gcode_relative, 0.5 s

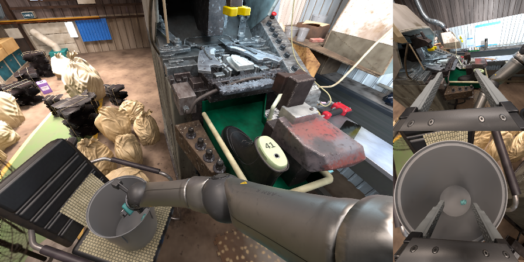R 442 124 683, 35 30 -89, 62 -78 -2, 70. L 375 109 1330, 21 -94 -25, -98 -19 -8, 80. Camera 89 -26 1345, 70 -23 -68, -31 -95 0

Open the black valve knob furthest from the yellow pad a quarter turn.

T1 G91 G1 X4.7 Y0.0 Z33.3 A0.2 B0.4 C-0.5 S69.8
